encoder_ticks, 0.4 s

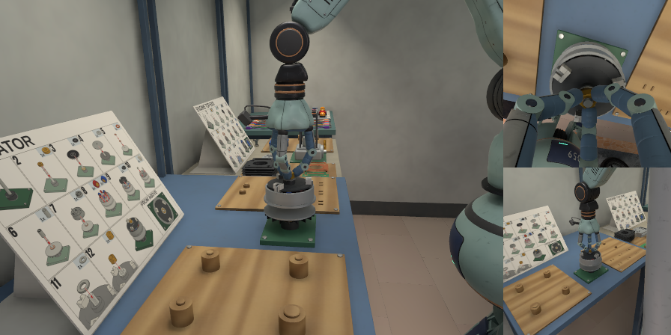R joints -20 14 118 -4 41 109, 385 137 129, 2 0 -100, 7 -100 1, 12, tips 0 -14 145, 15 5 146, -10 9 145. Torso joints 287. Base. Camera 97 788 342, 48 -83 -27, -87 -49 -4
1824,2206,3386,1997,2516,3285,12,0,-14,145,15,5,146,-10,9,145,287,0,0,2048

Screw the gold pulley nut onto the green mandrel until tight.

1825,2206,3383,2001,2516,3418,19,0,12,129,-20,-9,119,15,-14,121,287,0,0,2048
